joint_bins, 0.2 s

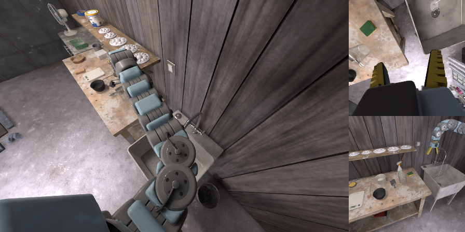R joints -25 31 -36 4 5 -35 89, 220 628 1253, -2 1 -100, 16 -99 -2, 92. Torso joints 490. Base. Camera 249 63 1825, 22 48 -85, 91 -41 0

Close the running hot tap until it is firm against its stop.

128 128 128 128 128 128 128 255 128 123 145 122
